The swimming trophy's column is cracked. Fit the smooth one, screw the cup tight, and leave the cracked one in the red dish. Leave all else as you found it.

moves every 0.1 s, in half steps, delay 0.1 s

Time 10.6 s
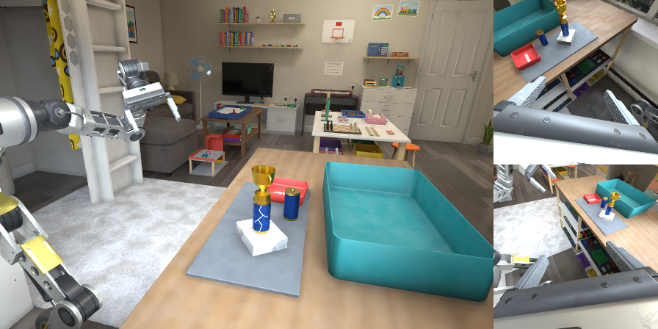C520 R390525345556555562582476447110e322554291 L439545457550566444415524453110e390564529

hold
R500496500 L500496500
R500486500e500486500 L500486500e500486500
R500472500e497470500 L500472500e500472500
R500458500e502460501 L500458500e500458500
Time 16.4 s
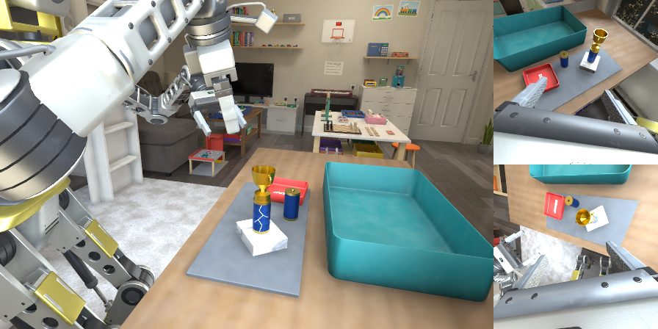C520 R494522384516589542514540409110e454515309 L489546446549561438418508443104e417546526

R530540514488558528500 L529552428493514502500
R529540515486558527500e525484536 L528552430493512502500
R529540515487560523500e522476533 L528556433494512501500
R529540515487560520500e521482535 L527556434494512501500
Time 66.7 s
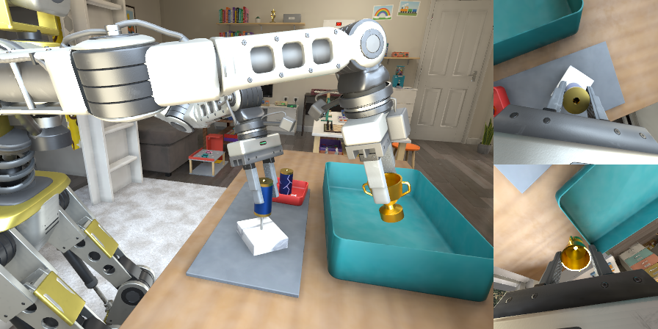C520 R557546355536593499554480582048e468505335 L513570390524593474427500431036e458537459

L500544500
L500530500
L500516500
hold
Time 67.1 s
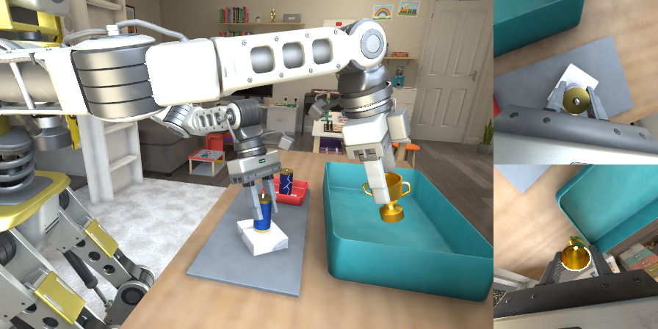C520 R557546355536593499554480582048e468505335 L513578390524593474428500431036e456541460

hold
L500500500500502500540
L500500500500502500540
L500500500500500500540
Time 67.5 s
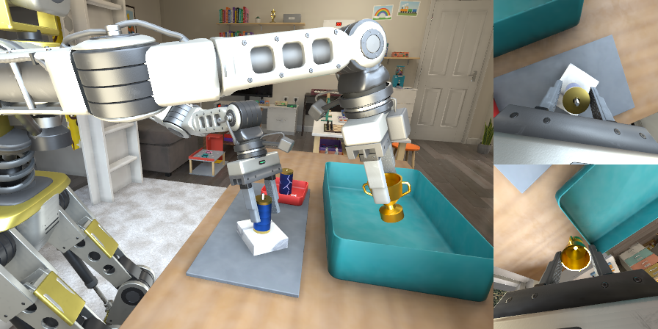C520 R557546355536593499554480582048e468505335 L513578390524593474427500432066e456541460

L500500500500500500528
hold
hold
hold
L499502502497502498500
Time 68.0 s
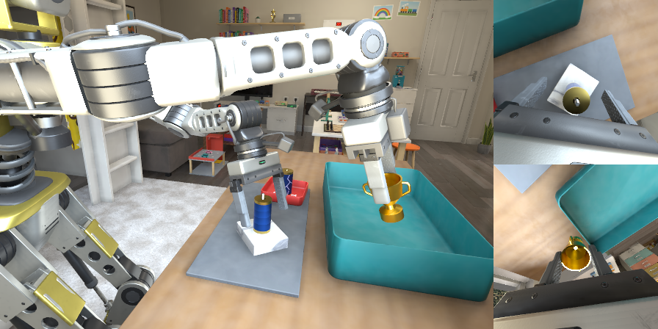C520 R557546355536593499554480582048e468505335 L513578390524593474427500432104e456541460

R498500503 L499502502492508494500
R486500512500500503500 L498504506487512490500
R471500523501500506500 L495506506482516488500
R457498535501500511500 L495510506478518485500
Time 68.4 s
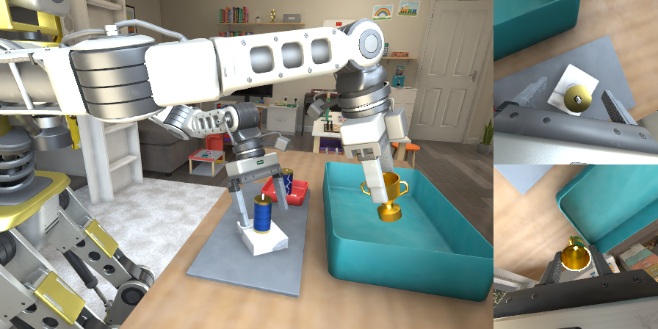C520 R555546356536593499554480582048e468505334 L513579391527591468423499436104e455544464

R447498545502500514500 L495512506478518485500
R435498553500500516500 L495512506478518485500
R424498560499500517500 L496510505480516487500
R419498563499500520500 L498510503483512489500
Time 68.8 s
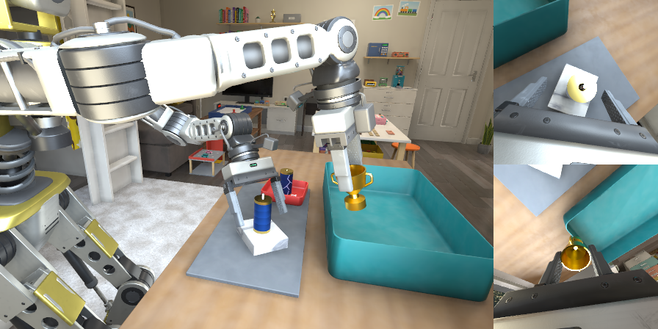C520 R544546366527596500556485581048e467505331 L512581392530581450415499447104e450551474

R418498565501500521500 L498512503485510490500
R421498565502500520500 L497514500486508492500
R425498563501498518500 L499514502488508493500
R435500553499498517500 L499514502487506494500
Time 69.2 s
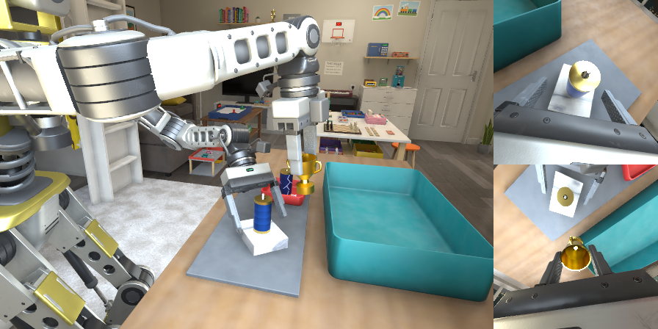C520 R526546380513599500558492581048e467504331 L511584393532572438411500454104e446556479

R447500545502500514500 L500516503485506493500
R457504535501500511500 L500520500485506493500
R469510526501500508500 L500518500485506493500
R479522517 L499516502487504494500
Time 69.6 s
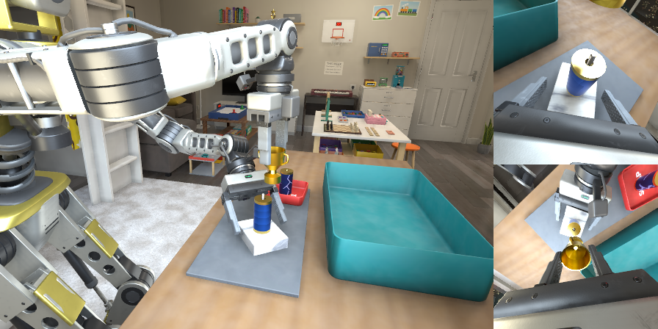C520 R514546390503600500558498582048e468505334 L511587393532563429409500459104e442560481

R488530508500500503500 L500514503489502494460
R495530503 L500506500495502496460
R500522503 L500502500498502499460
R500512500 L500500500500500500490
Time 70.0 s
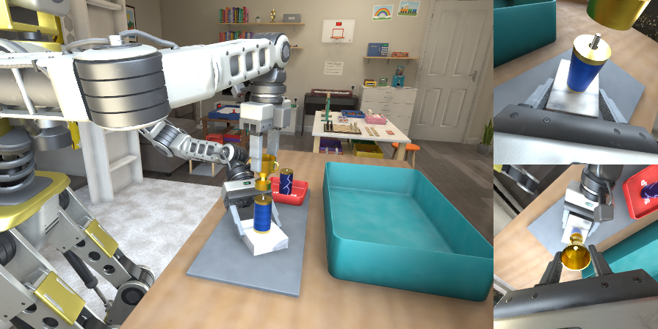C520 R511551392500600500558500582048e469508335 L511590393532556424408500461079e439563482

L500500500500500500490
R501500498 L500500500500500500490
hold
hold
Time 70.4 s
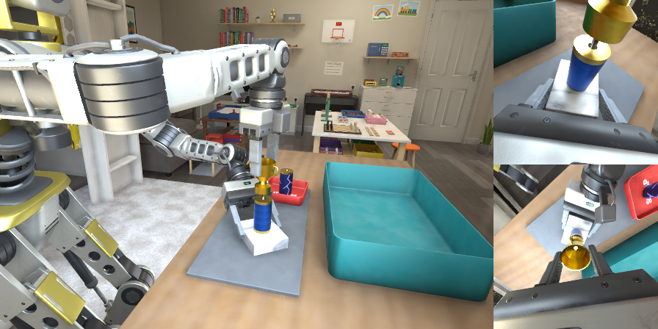C520 R511553392500600500558500582048e468508335 L511590393532556424408500461080e439563482

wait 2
R500502500
R502504501
R503506500
R501508498
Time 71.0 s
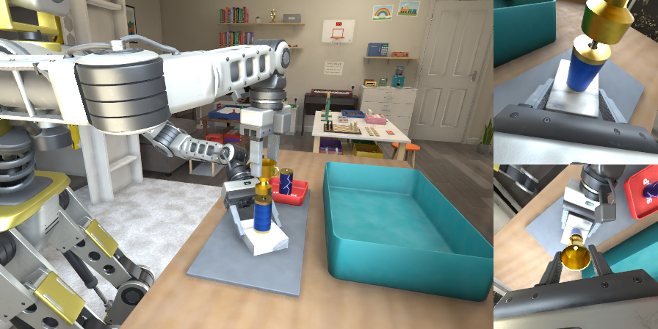C520 R511553392500600500558500582048e469508335 L511590393532556424408500461080e439563482

R500510500
R500510500
R500510500
R500508500
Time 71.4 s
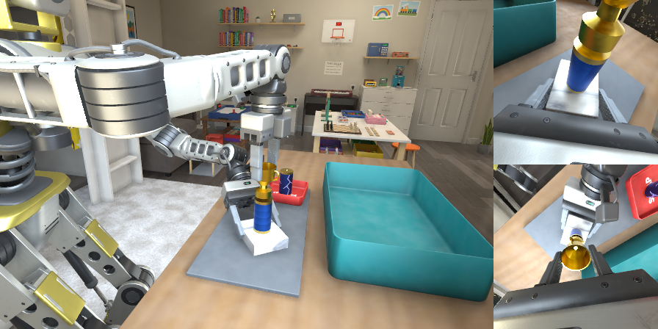C520 R511555392500600500558500582048e468509335 L511590393532556424408500461080e439563482

R500506500
hold
hold
R500506500500536500500
R500506500500574500500
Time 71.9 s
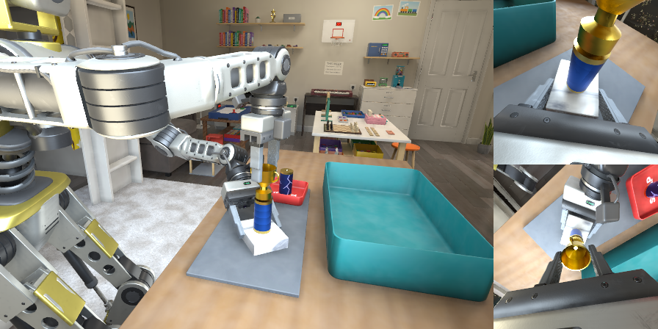C520 R511556392500600500558500582048e469510335 L511590393532556424408500461080e439563482

R500506500500596500500
R500506500500606500500
R500506500500612500500
R500506500500612500500
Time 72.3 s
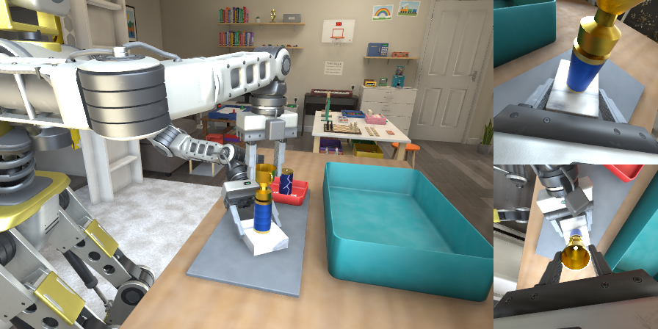C520 R511556392500600500596500529048e469510335 L511590393532556424408500461080e439563482

R500506500500612500500
R500508500500612500500
R500508500500612500500
R500508500500612500500
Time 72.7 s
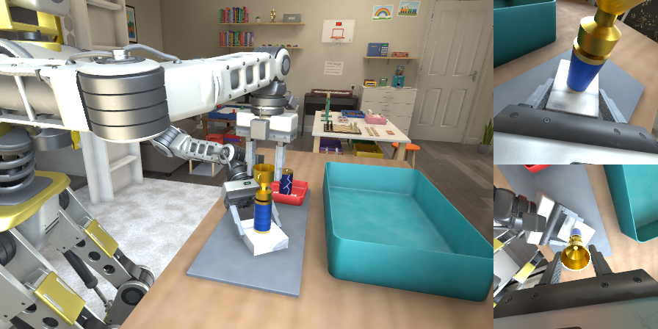C520 R511556392500600500586500449048e469511335 L511590393532556424408500461080e439563482

R501508498500612500500e500496497
R501508498500612500500e498498496
R501508498500612500500
R501508498500612500500
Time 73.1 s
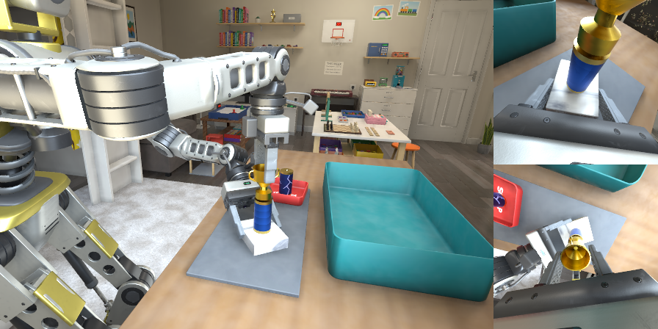C520 R511556392500600500520500402048e468510335 L511590393532556424408500461080e439563482

R501508498500612500500
R501508498500604500500
R501508498500566500500
R501508498500520500531
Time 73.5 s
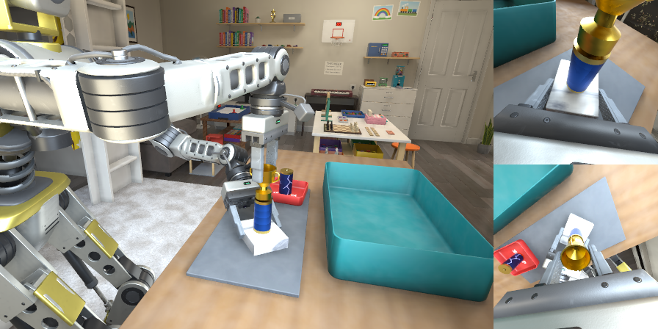C520 R511556392500600500443500418048e469511335 L511590393532556424408500461080e439563482

R501506498500468500500
R500502500500428500500
R499498502500406500500
R500498500500396500500
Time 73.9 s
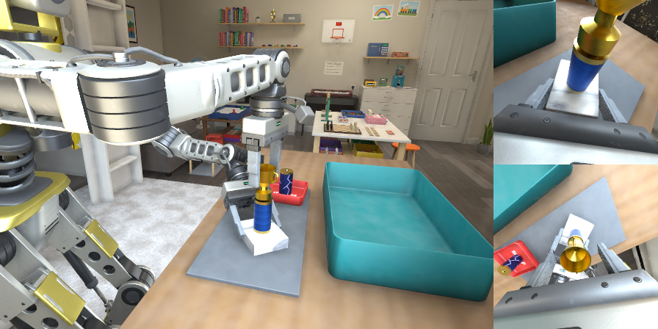C520 R511557392500600500457500410079e468511335 L511590393532556424408500461080e439563482

R500500500500390500500
R500500500500390500500
R500500500500390500500
R500500500500390500500
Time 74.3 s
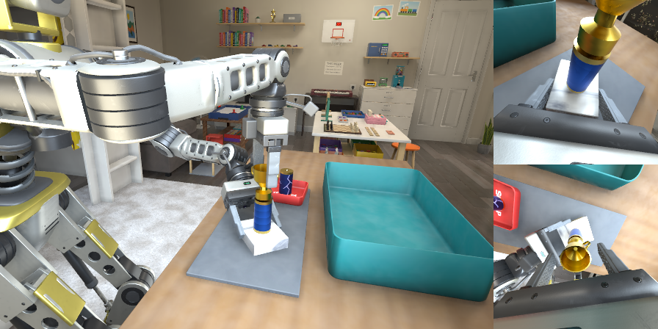C520 R511557392500600500536500407079e468511335 L511590393532556424408500461080e439563482

R500500500500390500500
R500500500500388500500
R500500500500388500500
R500500500500390500500
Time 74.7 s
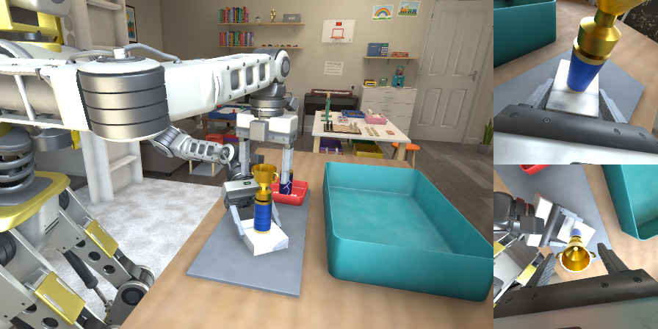C520 R511557392500600500593500464079e469510335 L511590393532556424408500461080e439563482

R501500498500390500500
R500500497500390500500
R498500499500392500500
R499500502500400500461
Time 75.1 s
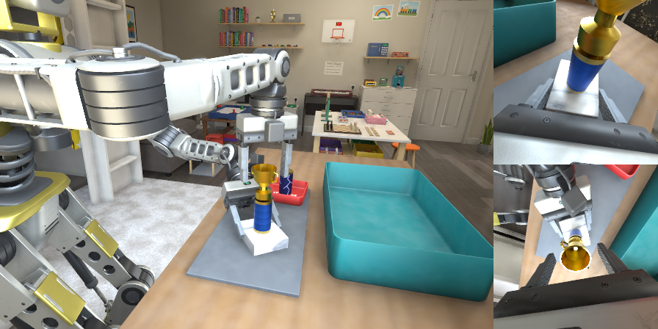C520 R511557392500600500589500545079e468510334 L511590393532556424408500461080e439563482

R502500501500436500500
R500500500500482500500
R500500500500532500500
R500500500500572500500
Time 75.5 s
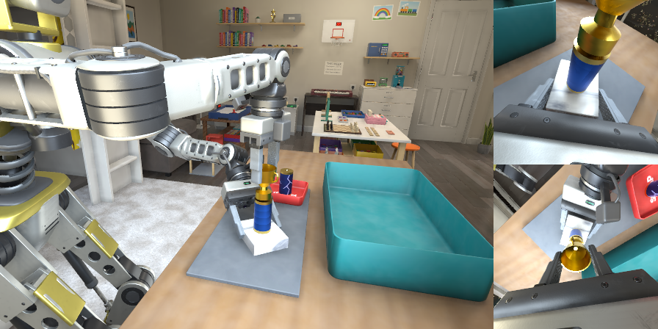C520 R511557392500600500559500581048e468510334 L511590393532556424408500461080e439563482

R500500500500594500500
R498500499500606500500
R498500499500610500500
R500500500500610500500
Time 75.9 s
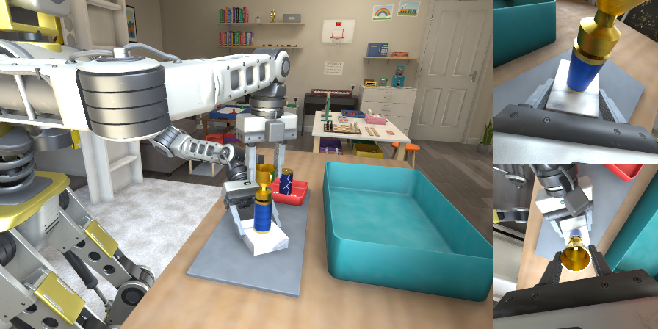C520 R511557392500600500596500529048e468510335 L511590393532556424408500461080e439563482

R500500500500610500500
R500500500500610500500
R500500500500610500500
R500500500500612500500
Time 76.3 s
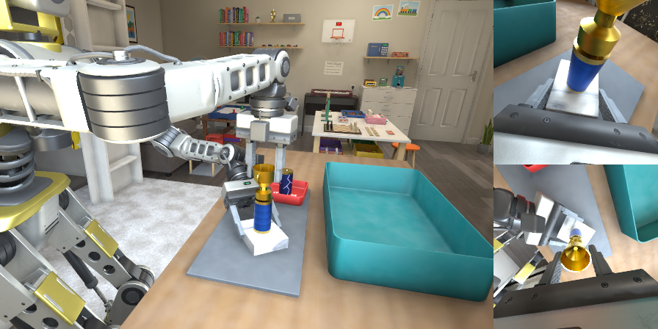C520 R511557392500600500586500449048e469511335 L511590393532556424408500461080e439563482

R500500500500612500500
R500500500500610500500
R500500500500610500500
R500500500500610500500
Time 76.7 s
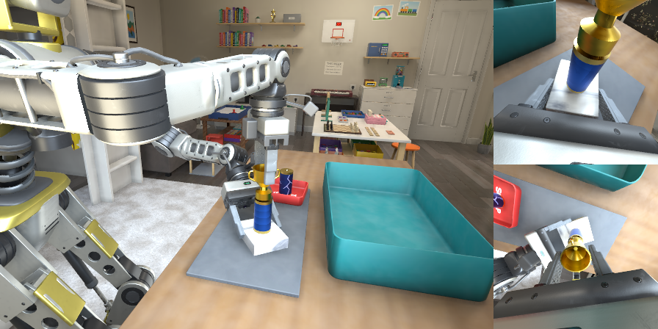C520 R511557392500600500519500402048e469512335 L511590393532556424408500461080e439563482

R500500500500610500500e500498500
R501500498500604500500
R501500498500564500500
R500500500500522500500
